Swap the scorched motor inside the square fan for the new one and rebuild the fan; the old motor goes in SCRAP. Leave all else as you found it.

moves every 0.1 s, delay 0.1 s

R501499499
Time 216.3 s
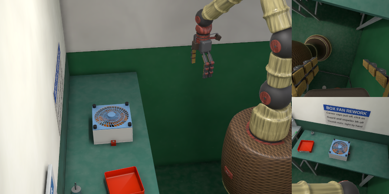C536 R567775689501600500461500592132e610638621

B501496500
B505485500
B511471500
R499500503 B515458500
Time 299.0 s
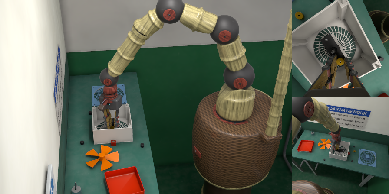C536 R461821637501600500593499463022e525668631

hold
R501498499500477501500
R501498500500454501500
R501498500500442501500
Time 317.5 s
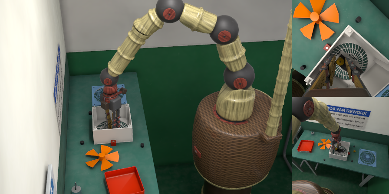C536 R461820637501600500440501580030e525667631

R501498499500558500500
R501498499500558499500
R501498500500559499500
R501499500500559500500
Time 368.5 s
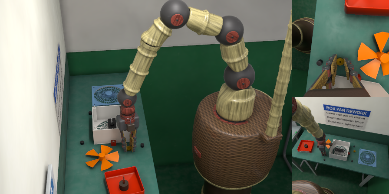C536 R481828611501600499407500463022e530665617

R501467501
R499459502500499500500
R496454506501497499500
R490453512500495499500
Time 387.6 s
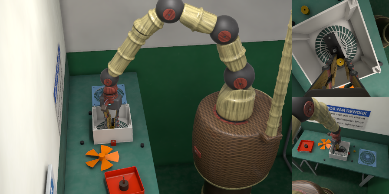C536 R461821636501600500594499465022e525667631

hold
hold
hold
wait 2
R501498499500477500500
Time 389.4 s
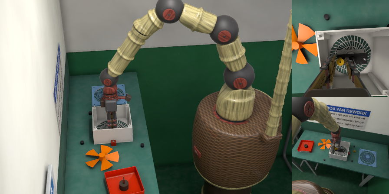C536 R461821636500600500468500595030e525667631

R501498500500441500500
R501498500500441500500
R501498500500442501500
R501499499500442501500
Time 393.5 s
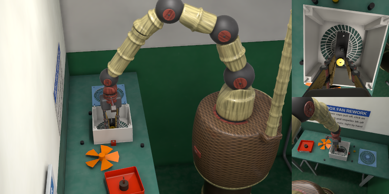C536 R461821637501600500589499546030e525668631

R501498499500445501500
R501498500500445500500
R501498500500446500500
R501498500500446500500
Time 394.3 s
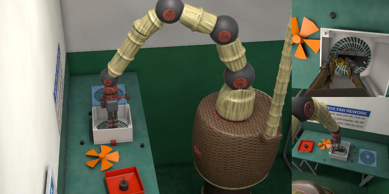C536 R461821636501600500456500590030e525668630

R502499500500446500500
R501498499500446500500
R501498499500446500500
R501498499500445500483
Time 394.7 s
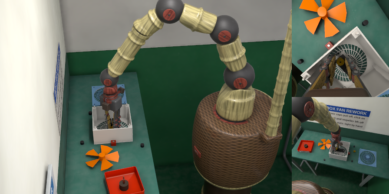C536 R461821636501600500406501534030e525668631

R501498500500445500500
R501498500500449501500
R501498500500467501500
hold
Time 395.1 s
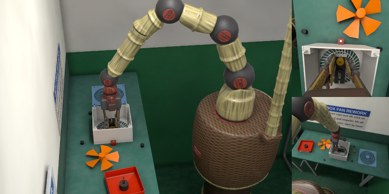C536 R461821637501600500405501469025e525668631

R501498499500498500500
hold
hold
hold
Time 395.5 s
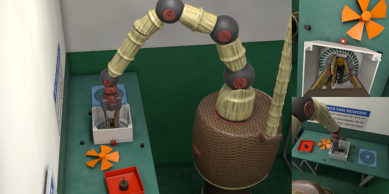C536 R461821637501600500405501467022e525668631

R501498499500521500500
R501498499500542500500
R501498499500552500500
R501498499500553500500
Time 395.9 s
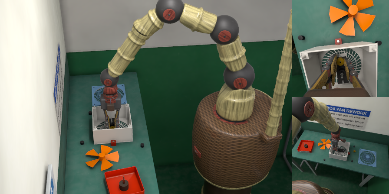C536 R461821637501600500401501513022e525668630

R501498499500553500500
R501498499500553500500
R501498499500553500500
R501498499500554500500
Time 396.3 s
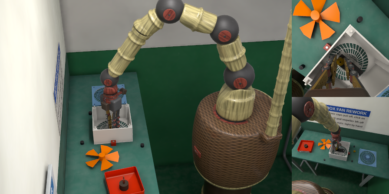C536 R461821636500600500436500577022e525668630

R501498500500554500500
R501498500500552500500
R501498500500546500500
R501498500500539500500
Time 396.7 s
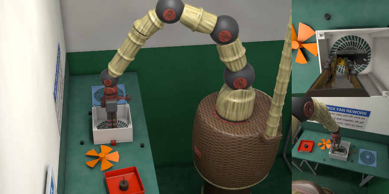C536 R461821636500600500503500600022e525668630

R501498500500535500500
R501498500500535500500
R501498500500535500500
R501498500500535500500
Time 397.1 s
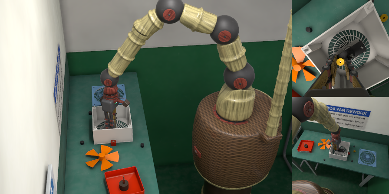C536 R461821636500600500550500586022e525668630

R501498500500535500500
R501498500500534500500
R501498500500534500500
R501498500500535500500
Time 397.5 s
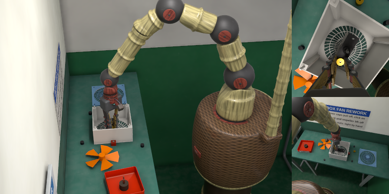C536 R461821636500600500585500553022e525668631

R501498500500535500500
R501498500500535500500
R501498500500534500500
R501498500500534500500
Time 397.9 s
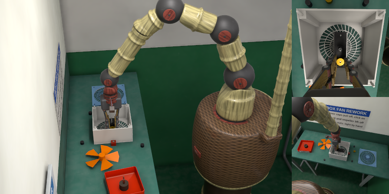C536 R461821636500600500600500506022e525668631

R501498500500535500500
R501498500500533499500
R501498500500521499500
R501498500500508500500
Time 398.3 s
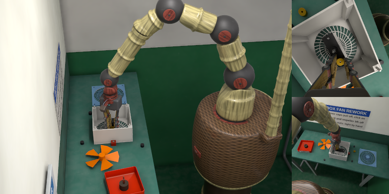C536 R461821636501600500593499464022e525668630

hold
hold
R501498500500500500510
R501498500500500500508
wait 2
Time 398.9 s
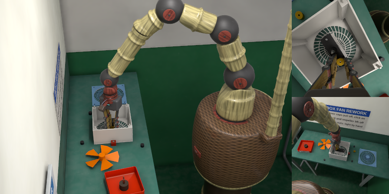C536 R461821636500600500593500463025e525668630

hold
hold
R502498499500496500500
R502498499500477500500
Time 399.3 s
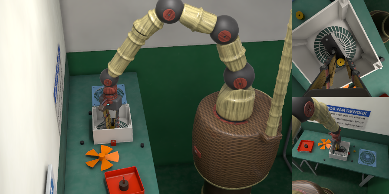C536 R461821637501600500593499463030e525668630

R502498500500456500500
R501498500500444500500
R501498500500442500500
R501498499500441500500
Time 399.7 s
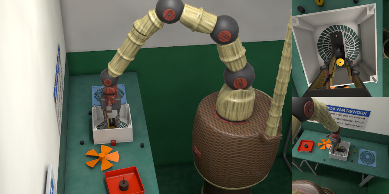C536 R461821637501600500597499523030e525668630

R501499499500441500500
R501499500500442500500
R501498500499442500500
R502498500499442500500
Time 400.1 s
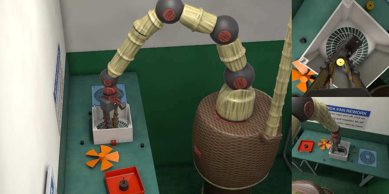C536 R461821637501600500549499587030e525668631

R502498500500441501483
R502499500500441501500
R501498499500445500500
R500498499500465500500
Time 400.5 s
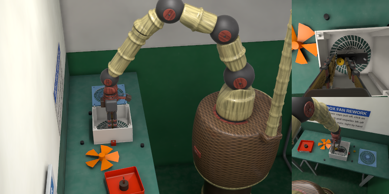C536 R462821637501600500469501595030e525668631

R500498499500486500500
hold
hold
hold
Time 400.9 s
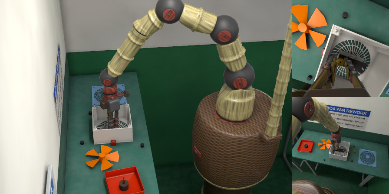C536 R461821636501600500449501586023e525668631

hold
R502499500500513500500
R502499500500527500500
R502499500500535500500
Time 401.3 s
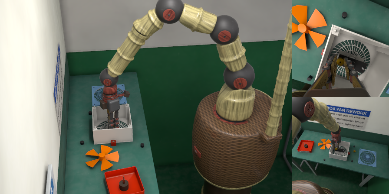C536 R461821636501600500460501592022e525668631

R502499500500535500500
R502498500501535500500
R502498500501535500500
R502498499500535500500
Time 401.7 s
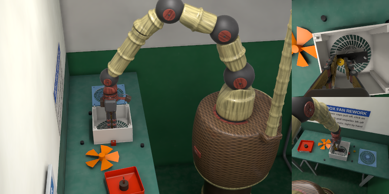C536 R461821636501600500509500600022e525668631

R501498499500535500500
R501498500500535500500
R501498500500534500500
R501498500500527500500
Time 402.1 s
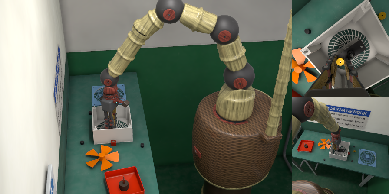C536 R461821636500600500554500584022e525668631

R501498500500500500500
hold
hold
hold
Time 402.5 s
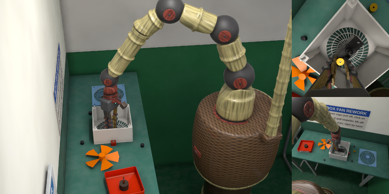C536 R462821636501600500560500580022e525668631

hold
R501498500500499500510
R501498500500499500508
hold
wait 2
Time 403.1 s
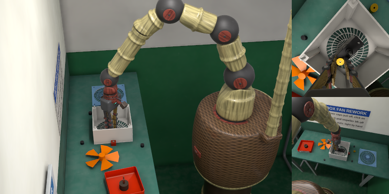C536 R461821636501600500559500581026e525668631

hold
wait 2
R501496499
R501493499
R501484500
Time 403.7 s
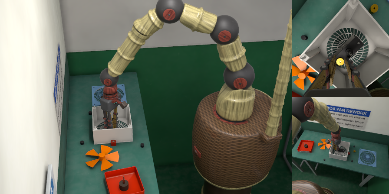C536 R461820636501600500559500581030e525667631

R502474500500500501506
R500465502500501501500
R500463504500502500500
R497467513500506499500
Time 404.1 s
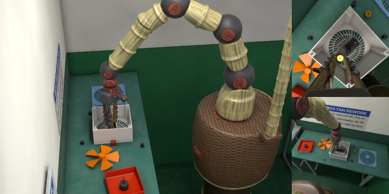C536 R461808637500600500560500580031e532660630

R493475523500511499500
R488486537500515499500
R484493548500516500500
R482497556501517500500
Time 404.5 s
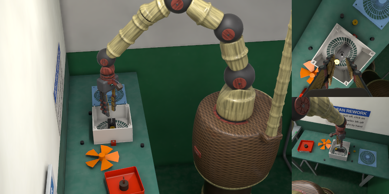C536 R456801651501600499574500568036e532660637

R482499558501518500500
R482502556501518501500
R484508552501517501500
R487518542501515500500
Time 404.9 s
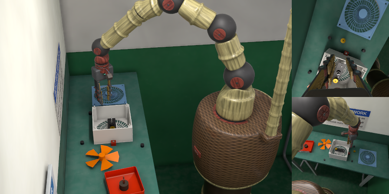C536 R449803674501600499588500547036e526667648

R490527531501513500500
R495534517501509501500
R498535508501505501500
R501531501
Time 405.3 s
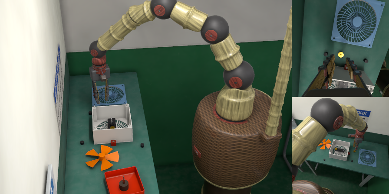C536 R446816684501600499594499535036e519677655

R501524499
R501514498
R501507499
hold
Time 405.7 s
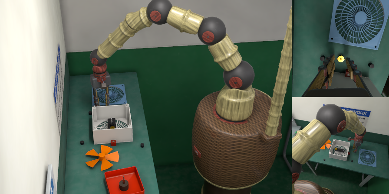C536 R445824684501600500594499535036e517681656

hold
R502498499
hold
hold
hold
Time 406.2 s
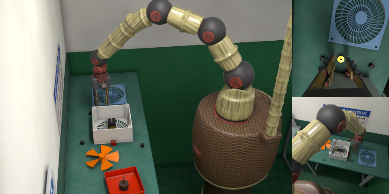C536 R446824684501600500594499535036e517682656

R502500500
R502503500
R503508500500501500500
R502511500500501500477
R502510499
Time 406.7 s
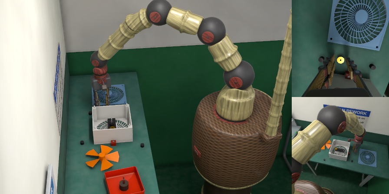C536 R446828684501600500594499534036e516684656

R502506499
hold
hold
hold
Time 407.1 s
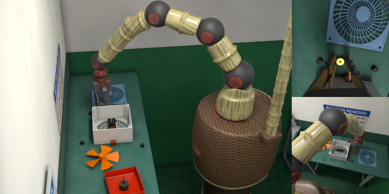C536 R446830684501600500594499534023e515685657

hold
R501496500
R501493500
R501484500
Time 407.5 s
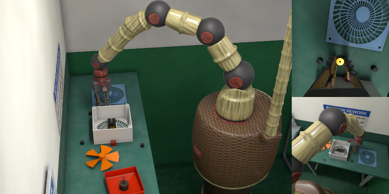C536 R446829684501600500594499534022e515684656

R501474499
R501463499
R502457497
R504456493500498500500
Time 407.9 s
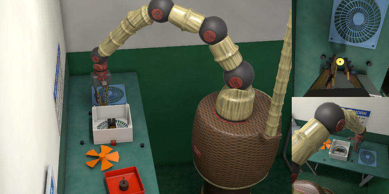C536 R446816683500600500594500534022e520676654

R508461485500496500500
R513472474500494500500
R518482463500493499500
R522492457500492499500
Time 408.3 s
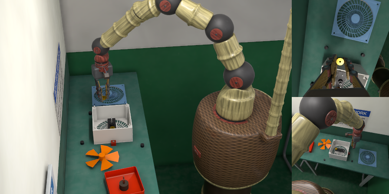C536 R451805674500600501591500541022e527666648

R522496456499492500500
R520501462499493500500
R515504472499494500500
R509512483499496499500
